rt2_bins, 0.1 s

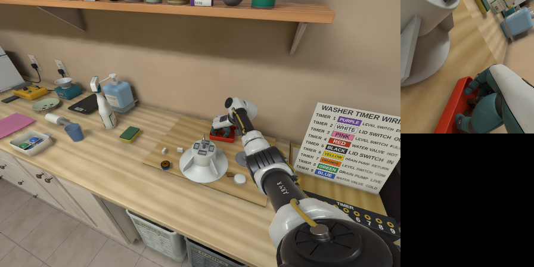R 576 -535 938, 19 -21 -96, 75 66 0, 23, tips 14 20 124, 15 74 126, 7 44 74, -10 40 66, -21 39 59. Base. Head -35 40. Camera 64 -55 1537, 62 -44 -65, -57 -82 0

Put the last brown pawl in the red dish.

0 128 128 132 128 128 128 195 128 128 128 128 128 128 128 128 128 128 128 128 128 128 128 128 128 128 128 128
